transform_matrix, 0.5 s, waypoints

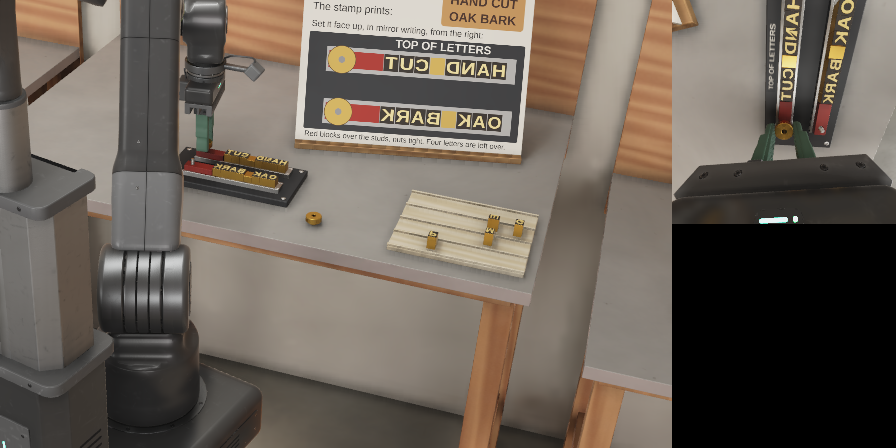R 540 232 899, 0 0 -100, -93 -37 0, 25. Camera -920 -749 1800, 77 38 -52, 48 -88 7
matrix: 0.370 -0.929 0.001 0.540 -0.929 -0.370 -0.002 0.232 0.002 0.000 -1.000 0.899; gripper: 0.025

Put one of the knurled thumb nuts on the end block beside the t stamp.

matrix: -0.567 -0.823 -0.003 0.540 -0.823 0.567 -0.002 0.232 0.003 0.001 -1.000 0.900; gripper: 0.040
